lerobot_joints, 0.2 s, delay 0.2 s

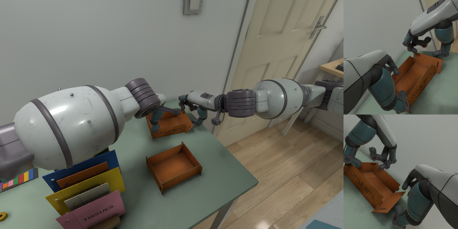R joints 99 46 -78 135 15 -78 74, 671 -29 44, 37 10 -93, 90 22 38, 33, tips 24 21 138, 24 94 139, 9 54 93. L joints 127 59 -99 127 53 -49 49, 678 110 55, 11 -7 -99, -83 55 -13, 32, tips 23 -22 137, 24 -94 139, 8 -55 93. Torso joints 270. Camera 202 318 526, 67 -38 -64, -47 -88 4
{"right_j1.pos": 99.2, "right_j2.pos": 46.0, "right_j3.pos": -77.6, "right_j4.pos": 134.6, "right_j5.pos": 15.0, "right_j6.pos": -78.0, "right_j7.pos": 73.8, "right_grip.pos": 27, "right_thumb_x.pos": 23.6, "right_thumb_y.pos": 21.5, "right_thumb_z.pos": 137.9, "right_index_x.pos": 23.9, "right_index_y.pos": 94.5, "right_index_z.pos": 139.3, "right_middle_x.pos": 8.7, "right_middle_y.pos": 54.4, "right_middle_z.pos": 93.1, "left_j1.pos": 127.5, "left_j2.pos": 58.7, "left_j3.pos": -98.9, "left_j4.pos": 127.3, "left_j5.pos": 53.4, "left_j6.pos": -49.5, "left_j7.pos": 48.8, "left_grip.pos": 27, "left_thumb_x.pos": 23.0, "left_thumb_y.pos": -22.2, "left_thumb_z.pos": 137.3, "left_index_x.pos": 24.0, "left_index_y.pos": -94.4, "left_index_z.pos": 138.7, "left_middle_x.pos": 8.4, "left_middle_y.pos": -54.6, "left_middle_z.pos": 92.8, "t1.pos": 269.5}

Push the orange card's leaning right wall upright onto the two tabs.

{"right_j1.pos": 99.4, "right_j2.pos": 45.7, "right_j3.pos": -77.5, "right_j4.pos": 134.3, "right_j5.pos": 15.5, "right_j6.pos": -77.8, "right_j7.pos": 73.6, "right_grip.pos": 27, "right_thumb_x.pos": 23.6, "right_thumb_y.pos": 21.4, "right_thumb_z.pos": 138.0, "right_index_x.pos": 23.9, "right_index_y.pos": 94.4, "right_index_z.pos": 139.4, "right_middle_x.pos": 8.7, "right_middle_y.pos": 54.4, "right_middle_z.pos": 93.2, "left_j1.pos": 126.6, "left_j2.pos": 59.0, "left_j3.pos": -99.0, "left_j4.pos": 127.3, "left_j5.pos": 51.6, "left_j6.pos": -48.7, "left_j7.pos": 49.6, "left_grip.pos": 30, "left_thumb_x.pos": 24.8, "left_thumb_y.pos": -18.4, "left_thumb_z.pos": 139.5, "left_index_x.pos": 24.0, "left_index_y.pos": -94.6, "left_index_z.pos": 138.8, "left_middle_x.pos": 9.2, "left_middle_y.pos": -54.6, "left_middle_z.pos": 92.9, "t1.pos": 269.2}
